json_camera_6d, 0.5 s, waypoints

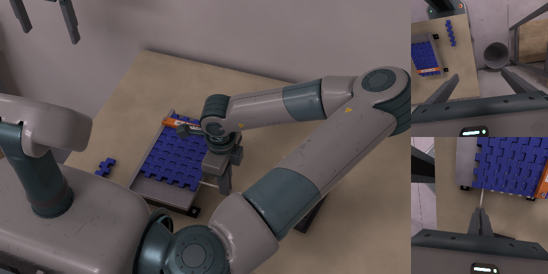R 48 122 1411, 8 64 76, 37 -73 58, 4. L -376 -255 1437, 8 64 76, -92 -24 30, 128. Base. Camera 1215, -8 -64 -76
{"right": {"position": [0.048, 0.122, 1.411], "rotation": [-0.924, -0.240, 0.297, 0.374, -0.728, 0.575], "gripper": 0.004}, "left": {"position": [-0.376, -0.255, 1.437], "rotation": [-0.378, 0.726, -0.574, -0.923, -0.245, 0.298], "gripper": 0.128}, "base": [0.000, 0.000, 0.000]}

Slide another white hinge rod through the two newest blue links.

{"right": {"position": [0.003, 0.110, 1.425], "rotation": [-0.925, -0.241, 0.295, 0.373, -0.728, 0.576], "gripper": 0.000}, "left": {"position": [-0.377, -0.256, 1.437], "rotation": [-0.378, 0.727, -0.574, -0.923, -0.245, 0.298], "gripper": 0.128}, "base": [0.000, 0.000, 0.000]}
